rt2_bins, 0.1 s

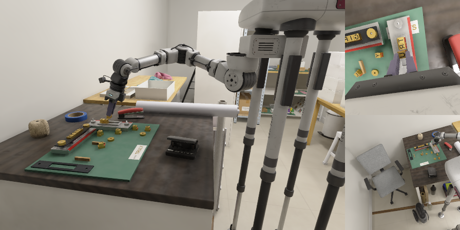R 829 26 88, 34 0 -94, -1 -100 0, 17. Base. Camera 436 917 404, 10 -94 -33, -99 -11 1

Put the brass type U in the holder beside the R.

0 128 128 128 128 128 128 254 128 128 128
